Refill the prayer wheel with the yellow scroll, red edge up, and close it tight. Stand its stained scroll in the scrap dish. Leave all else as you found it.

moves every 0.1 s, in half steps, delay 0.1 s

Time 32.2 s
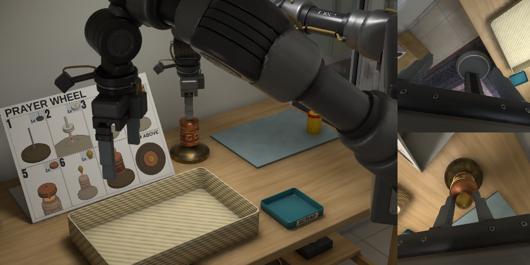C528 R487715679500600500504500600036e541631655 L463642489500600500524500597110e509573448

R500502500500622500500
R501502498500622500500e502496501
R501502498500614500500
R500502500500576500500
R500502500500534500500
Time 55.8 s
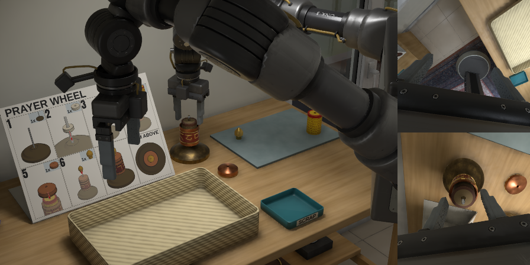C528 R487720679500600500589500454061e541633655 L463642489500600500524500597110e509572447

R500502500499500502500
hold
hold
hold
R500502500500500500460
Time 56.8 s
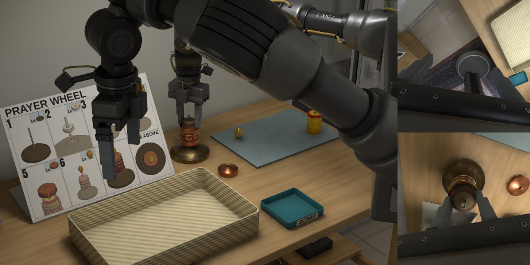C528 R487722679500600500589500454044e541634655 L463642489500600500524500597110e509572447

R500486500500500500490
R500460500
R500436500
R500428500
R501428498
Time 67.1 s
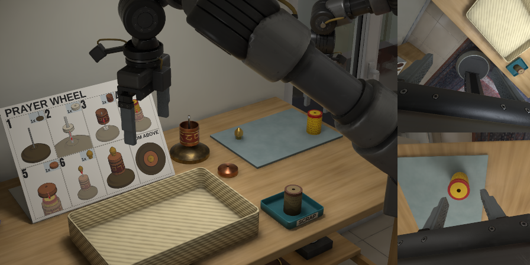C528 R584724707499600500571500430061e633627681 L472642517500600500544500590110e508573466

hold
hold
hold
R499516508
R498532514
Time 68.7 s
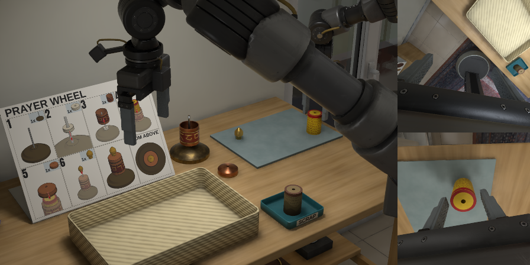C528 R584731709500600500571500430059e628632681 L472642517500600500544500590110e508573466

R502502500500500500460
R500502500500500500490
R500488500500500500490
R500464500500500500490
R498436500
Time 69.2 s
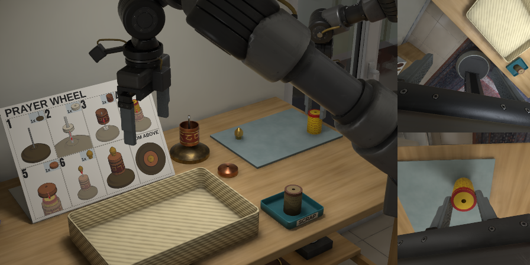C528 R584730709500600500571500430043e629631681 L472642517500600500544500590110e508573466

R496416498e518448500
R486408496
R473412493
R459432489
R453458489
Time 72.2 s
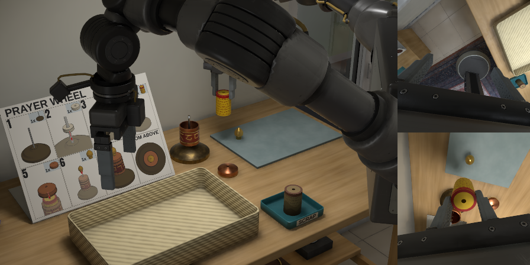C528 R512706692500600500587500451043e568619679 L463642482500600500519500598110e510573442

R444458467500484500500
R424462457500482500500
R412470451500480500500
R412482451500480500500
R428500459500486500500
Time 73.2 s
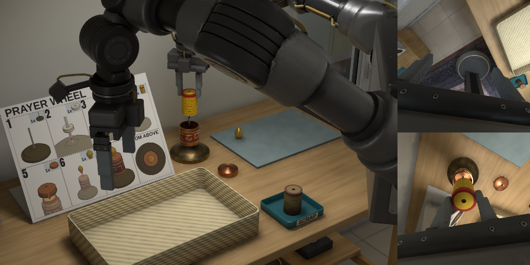C528 R487699679500600500595500469043e545615664 L462642482500600500519500598110e510573442

hold
hold
hold
R500500500
hold
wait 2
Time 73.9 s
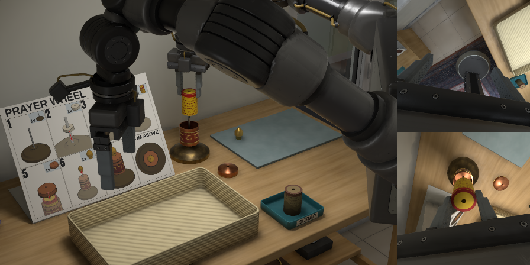C528 R487699679500600500595500469043e545615664 L463642482500600500519500598110e510573442

R498508499
R496516499
R496522499
R498522499
R500530500
R501542498
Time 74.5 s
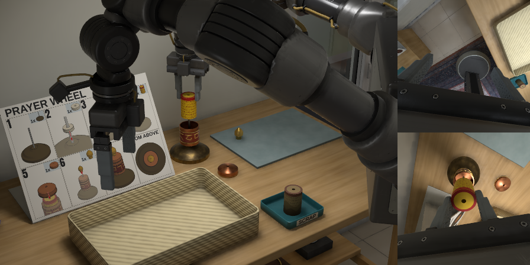C528 R487702679500600500595500469043e544617664 L462642482500600500519500598110e510573442

R501556498
R500564500
R500566500
R502562501
R500550500
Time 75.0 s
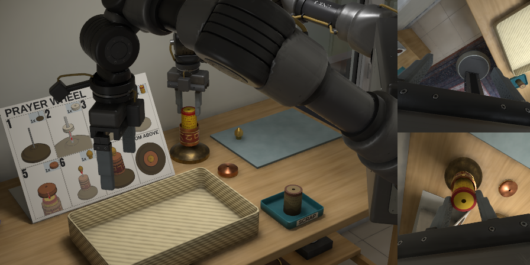C528 R487715679500600500595500469043e543625663 L462642482500600500519500598110e510573442

R500534500
R500518500
hold
R500502500
hold
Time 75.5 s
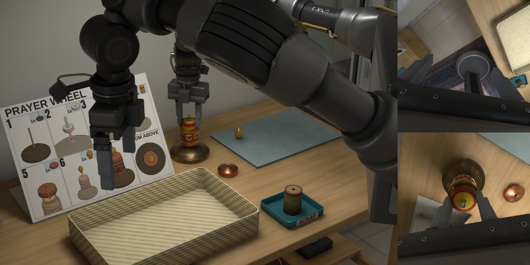C528 R487722679500600500595500469043e542629663 L462642482500600500519500598110e510573442

hold
hold
R502502501500500500530
hold
hold
hold
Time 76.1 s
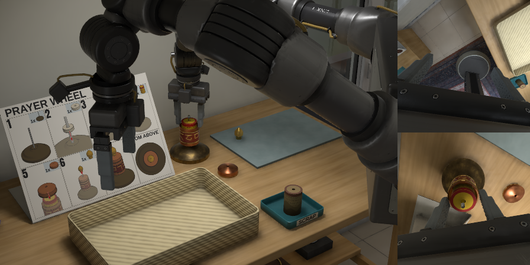C528 R487722679500600500595500469064e542629663 L462642482500600500519500598110e510573442

hold
hold
R498490499
R498466499
R509446488
R530442473
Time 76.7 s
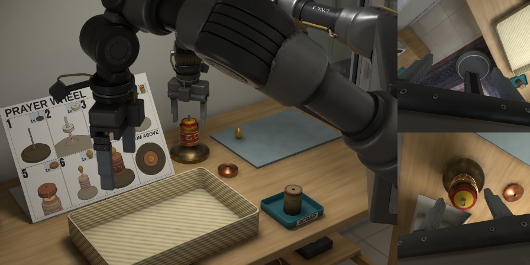C528 R487719679500600500595500469073e542628663 L462642482500600500519500598110e510573442

R551460453
R567488438
R575514429
R576528427
R571542429
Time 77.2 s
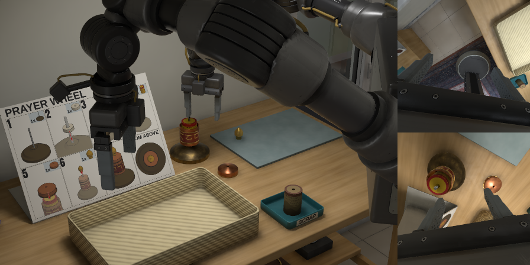C528 R499712667499600501595501469073e555621672 L463642482500600500519500598110e510573442

R564556435e526520517
R556574445e512526509
R541586460
R527590476
R513578488
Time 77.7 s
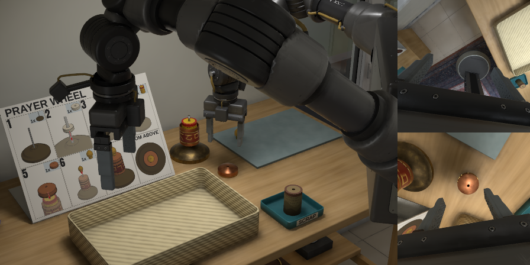C528 R513726653500600500595500469073e560628676 L463642482500600500518500598110e510572442

R504554495
R501528498
hold
hold
hold
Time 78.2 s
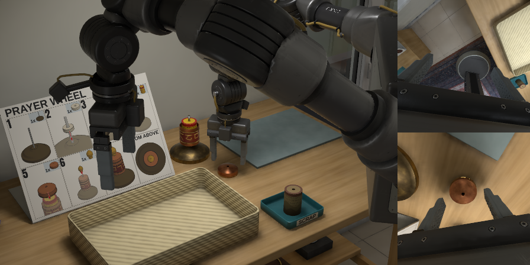C528 R515737651500600500595500469073e559634675 L462642482500600500519500598110e510572442

R500522500
R498540499
R500550500
R499542502
R500526500
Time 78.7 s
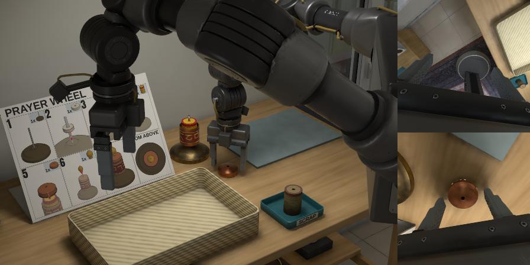C528 R514743651500600500595500469073e557638674 L462642482500600500519500598110e510572442

hold
hold
hold
R500502500500500500460
R500502500500500500460
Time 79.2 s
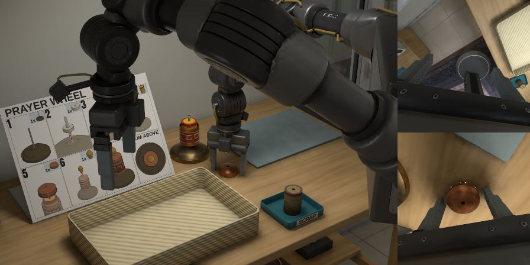C528 R514746651500600500595500469073e557640673 L462642482500600500519500598110e510572442

R500502500500500500460
R500502500500500500460
R500502500500500500460
R500502500500500500490
R500486500500500500490
R500458500500500500490
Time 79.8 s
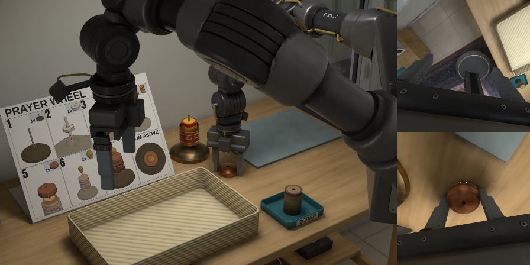C528 R514746651500600500595500469057e557640673 L462642482500600500519500598110e510572442

R493424506
R487400512500502500500
R473394526e510434506
R458398542501504498500e497434497
R443416557501504498500
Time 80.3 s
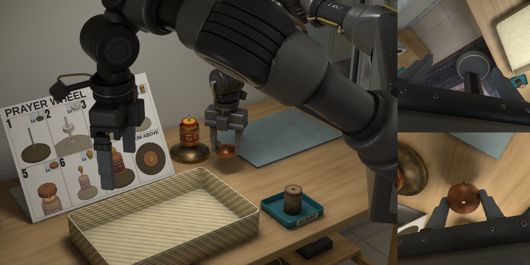C528 R512728654499600500595501468057e560630676 L463642482500600500519500598110e510572442

R429432567
R421448574500502500500
R417458579502504501500
R427476572
R441496558502502501500
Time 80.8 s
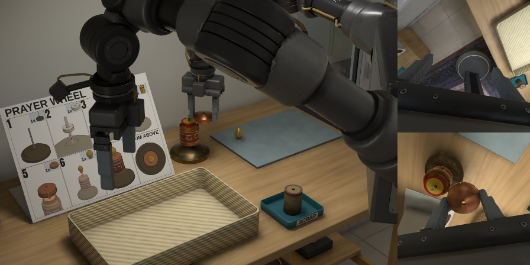C528 R495711670500600499594500465057e552621670 L462642482500600500519500598110e510572442

R462510537
R482510519
hold
hold
hold
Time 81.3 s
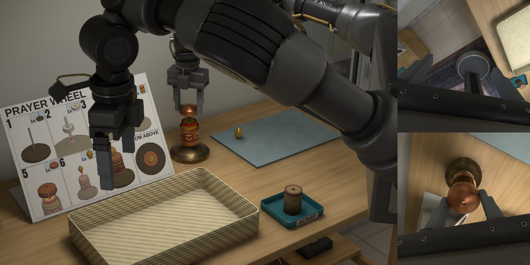C528 R487711679500600500593500464057e543623664 L462642482500600500519500598110e510572442

hold
hold
R500504500
hold
R500504500
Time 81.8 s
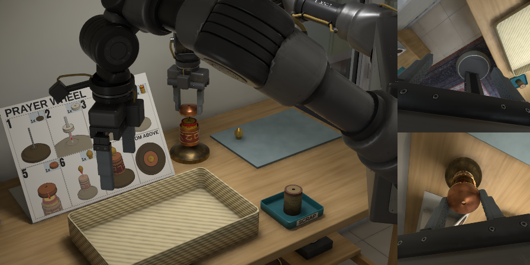C528 R487711679500600500593500465057e543623664 L462642482500600500519500598110e510572442

hold
hold
hold
R500514500
R500526500
R500532500
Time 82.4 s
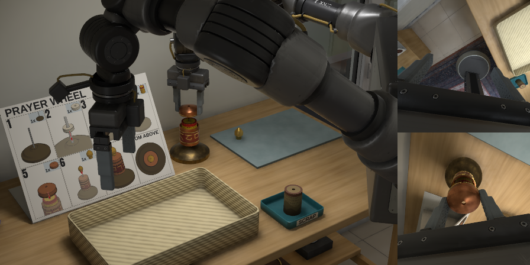C528 R487712679500600500593500465057e543624664 L462642482500600500519500598110e510572442

R500528500
R501524498
R501520498
R501522498
R500526500
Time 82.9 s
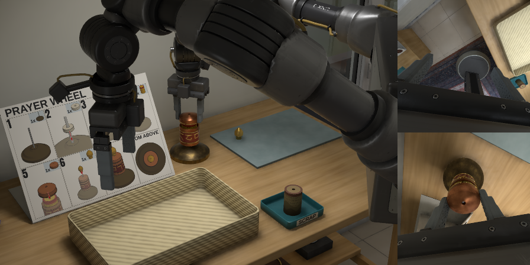C528 R487719679500600500593500465057e542628663 L462642482500600500519500598110e510572442

R500520500
hold
hold
R502504501500500500515
hold
hold
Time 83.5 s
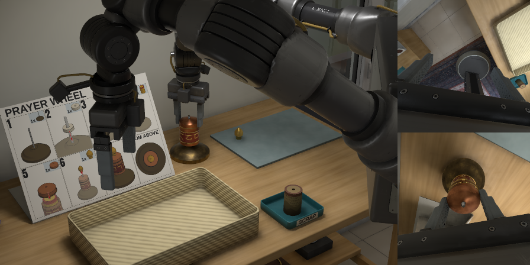C528 R487722679500600500594500465057e542630663 L463642482500600500519500598110e510572442

R500504500
hold
hold
R500486500
R500460500
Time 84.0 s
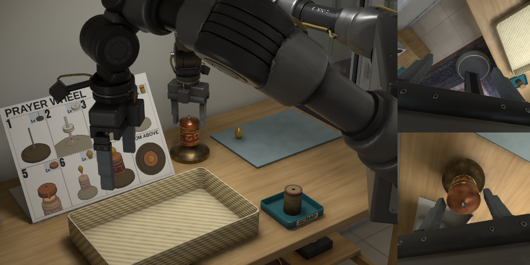C528 R487722679500600500593500465072e542630663 L462642482500600500519500598110e510572442

R518444509500502500500
R548452525500506500500
R580478542500510500500
R595508552500512500500
R602530557498512499500
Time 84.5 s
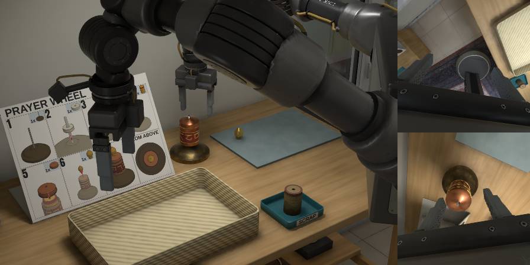C528 R494712683500600501592500461072e551623670 L462642482500600500519500598110e510572442

R600540556498514499500
R597548553500514500500
R592556549500514500500
R575562538500512500500
R548566525
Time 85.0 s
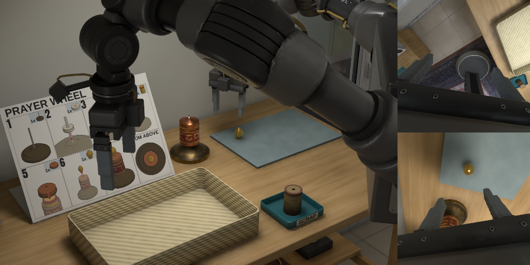C528 R518722696500600500587500451072e572627681 L462642482500600500519500598110e510572442

R521554512
R507530505
hold
hold
hold
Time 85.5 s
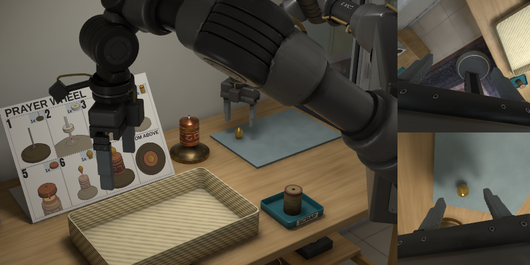C528 R525732699500600500586500449072e576632683 L462642482500600500519500598110e510572442

R500502500
hold
R498518499500502500471
R496542500
R498560499
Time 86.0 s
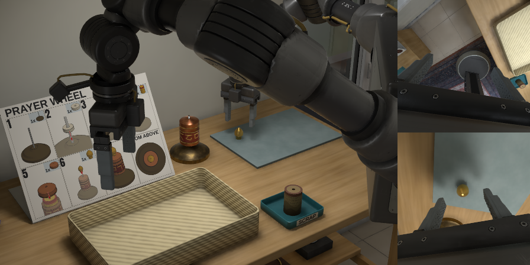C528 R525732699500600500586500448072e575633683 L462642482500600500519500598110e510572442

R497562501
R500546500
R500524500
hold
hold
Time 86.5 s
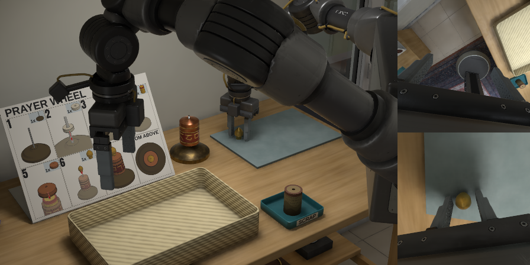C528 R524744699500600500585500448043e571639681 L462642482500600500519500598110e510572442

R500502500
R500502500500500500460
R500502500500500500460
R500502500500500500462
hold
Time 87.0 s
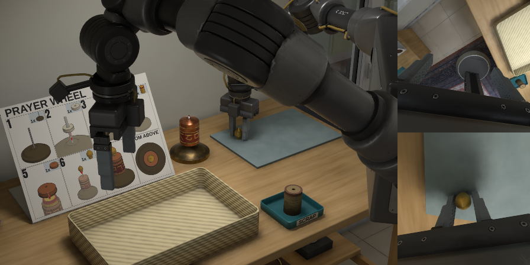C528 R524744699500600500585500448026e572639681 L462642482500600500519500598110e510572442

R500498500
R500478500500498500500
R498452499e512460509
R491424494500494500500
R481408488500492500500
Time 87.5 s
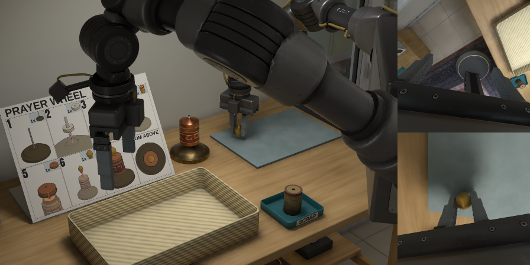C528 R524740699500600500586500449026e573636682 L462642482500600500519500598110e510572442

R463406479501490498500
R447416471501490498500
R429432462501490498500
R421446456500490500500
R414458451500490500500
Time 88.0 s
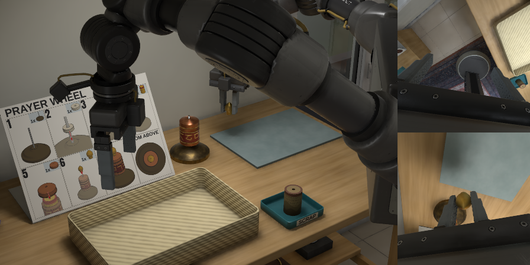C528 R515719694500600501590500455026e569625680 L463642482500600500519500598110e510573443

R412466450500490500500
R410472450500490500500
R414478451500490500500
R430494460
R453512473500496500500
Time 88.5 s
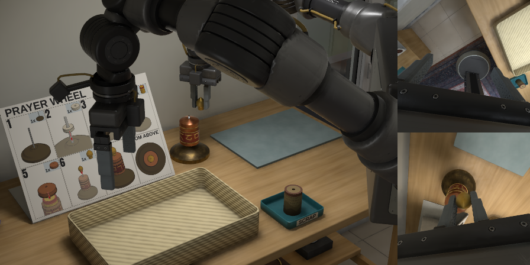C528 R493710682500600500593500463026e550621669 L462642482500600500519500598110e510573443

R477516487
R491508496
hold
hold
hold
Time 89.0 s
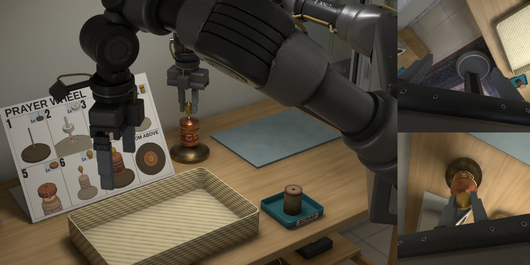C528 R487711679500600500594500465026e543623663 L462642482500600500519500598110e510573443

hold
hold
R502500501
hold
hold
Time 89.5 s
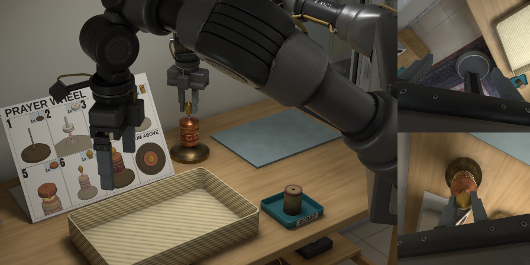C528 R487711679500600500594500465026e543623664 L462642482500600500519500598110e510573443

R500500500
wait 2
R500506500
R500510500
R500514500
R500514500
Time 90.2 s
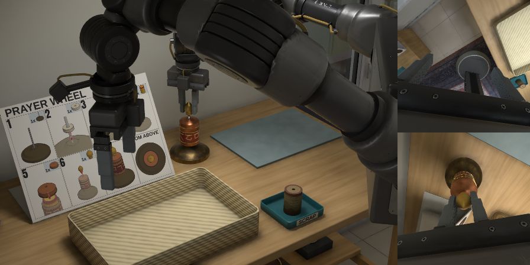C528 R487712679500600500594500465026e543624663 L462642482500600500519500598110e510573443

R500514500
R500512500
R500508500
R500504500
hold
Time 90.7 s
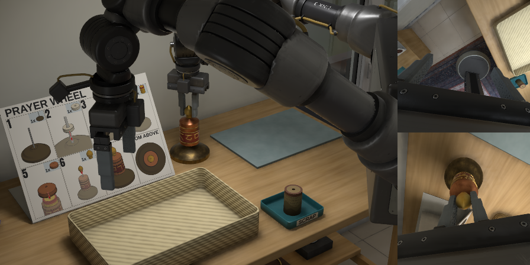C528 R487715679500600500594500465026e543625663 L463642482500600500519500598110e510573443

hold
R500504500500546500500
R500504500500592500500
R500504500500620500500
R500504500500622500500
R500504500500622500500e500504504
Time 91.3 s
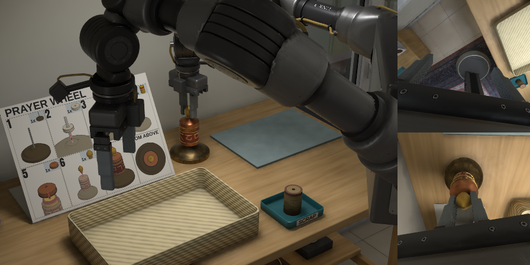C528 R487715679500600500567500426026e543628664 L462642482500600500519500598110e510573443

R500504500500624500500e500494500
R501504498500622500500
R501504498500622500500e503494499
R501504498500622500500
R501504498500622500500e501496503
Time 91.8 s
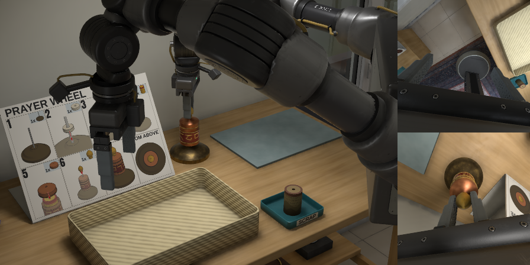C528 R487715679500600500471500404026e543629664 L462642482500600500519500598110e510573443

R501504498500624500500e502496501
R501504498500622500500
R501504498500620500500e502494501
R501504498500622500500e499492502
R501504498501622498500 Le503496503
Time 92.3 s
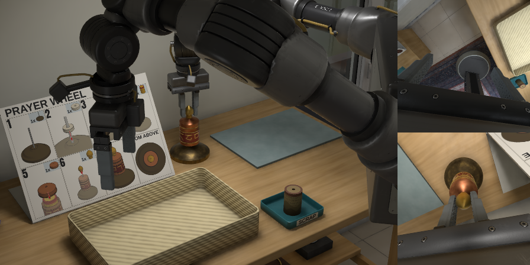C528 R487715679500600500403500476026e543629664 L462642482500600500519500598110e510573443

R501502498501622498500e497498501
R499502497500620500500e501492498
R499502497500624500500e500488500
R499502497500624500500e499492497
R499502497500622500500
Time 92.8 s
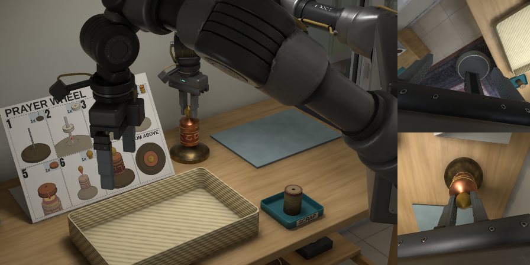C528 R487715679500600500429500571026e543628664 L462642482500600500519500598110e510572442

R499502497500622500500e501498503
R499502497500622500500e499494502
R498502499500622500500e497490501
R498502499500622500500
R498502499500624500500e498494499
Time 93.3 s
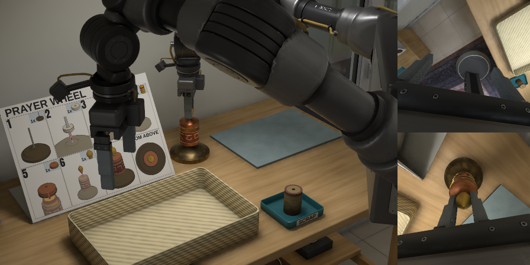C528 R487715679500600500523500597026e543628664 L463642482500600500519500598110e510572443

R498502499500616500500
R498502499500576500500
R498502499500534500500
hold
hold
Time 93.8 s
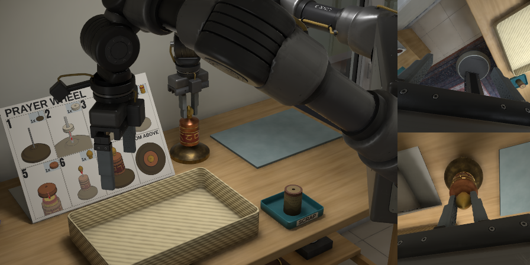C528 R487715679500600500583500555026e543629664 L463642482500600500519500598110e510572442

R498502499500498500515
R498502499500498500510
hold
R502502501500500500500
R502502501500494500500
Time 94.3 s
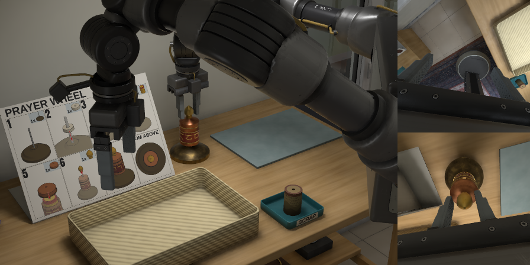C528 R486715679500600500583500555036e543629664 L462642482500600500519500598110e510572442

R502502501500454500500
R500502500500412500500
R500502500500384500500e499472497
R500502500500378500500
R500500500500378500500
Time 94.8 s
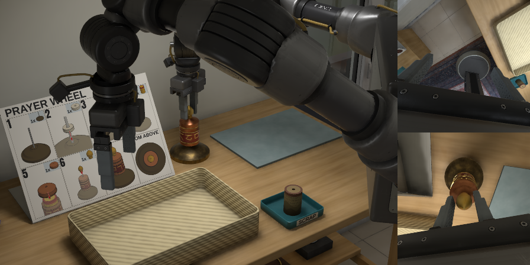C528 R487715679500600500549500587036e543627664 L462642482500600500519500598110e510572442

R501500498500378500500
R500502500500378500500e499490497
R500502500500378500500
R500502500500378500500e503498503
R500500500500376500500
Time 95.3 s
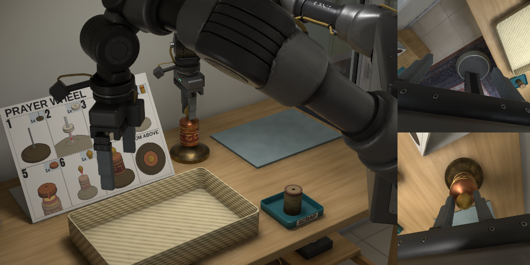C528 R487715679500600500450500587036e542624663 L462642482500600500519500598110e510573442

R502502501500376500500e502496501
R500500500500378500500e499496497
R500502500500378500500e503502503
R500502500500378500500
R500502500500378500500e499494497
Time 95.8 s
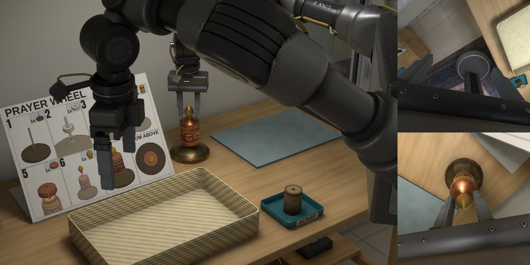C528 R487715679500600500400500502036e542624663 L462642482500600500519500598110e510573443

R500500500500376500500e499494497
R500502500500378500500e503500503
R500502500500378500500
R500502500500378500500e503496503
R500502500500378500500e503498503
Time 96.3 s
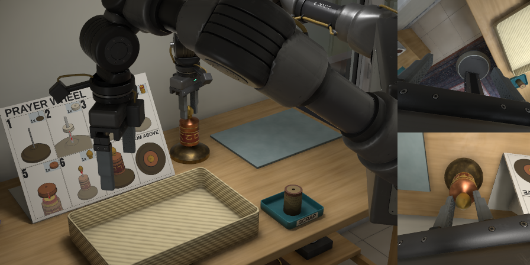C528 R487715679500600500447500415036e542624663 L462642482500600500519500598110e510573443

R502504501500378500500
R500502500500376500500e502494501
R498500499498376499500e501496503
R500502500498378499500e501500503
R500502500500378500500
